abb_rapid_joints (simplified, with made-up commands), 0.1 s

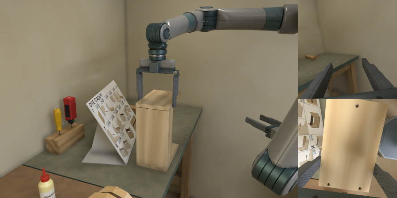R joints 92 -2 -102 73 95 -80 164, 623 115 266, 0 -1 -100, -100 -1 0, 128. L joints 22 12 -119 110 -77 -71 -89, 235 -184 137, 67 -74 -1, -74 -67 0, 76. Torso joints 864. Base. Camera 352 908 538, 34 -89 -30, -93 -36 0
T_ROB_R: MoveAbsJ [91.8,-1.8,-101.6,73.1,94.9,-79.7,163.6], v10, fine, tool0;
T_ROB_R: g_MoveTo 128.0;
T_ROB_L: MoveAbsJ [22.1,12.3,-119.4,110.2,-76.7,-71.5,-88.8], v10, fine, tool0;
T_ROB_L: g_MoveTo 75.6;
Set_torso [863.7];
Set_base [0.0,0.0,0.0];

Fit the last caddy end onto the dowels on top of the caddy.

T_ROB_R: MoveAbsJ [92.8,-1.7,-100.8,73.4,95.6,-80.7,163.7], v50, fine, tool0;
T_ROB_L: MoveAbsJ [22.1,12.3,-119.4,110.1,-76.8,-71.5,-88.7], v10, fine, tool0;
